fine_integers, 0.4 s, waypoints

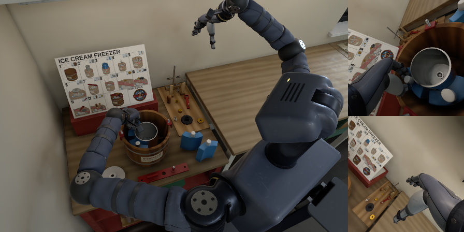R 585 -223 533, 0 0 -100, 100 0 0, 96, tips 15 -12 123, 21 106 124, 4 106 125, -13 107 122, -28 104 102. L 612 137 171, 12 4 -99, -44 90 -2, 14, tips 15 -32 124, 24 -62 125, 6 -59 125, -10 -43 56, -22 -42 51. Base. Camera 11 409 1063, 47 -41 -78, -60 -80 6
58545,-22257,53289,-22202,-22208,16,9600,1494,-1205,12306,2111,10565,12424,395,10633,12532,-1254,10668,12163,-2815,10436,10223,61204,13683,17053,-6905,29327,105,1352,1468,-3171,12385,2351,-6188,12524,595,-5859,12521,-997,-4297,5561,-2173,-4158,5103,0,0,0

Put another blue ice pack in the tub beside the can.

58448,-22277,53322,-22204,-22212,4,9600,1492,-1200,12307,2113,10562,12425,393,10631,12533,-1256,10666,12164,-2816,10434,10224,61124,13618,16089,-6876,29330,113,0,1548,-4651,11895,2275,-5414,12334,584,-5307,12283,-1010,-4327,5537,-2103,-4077,5194,0,0,4
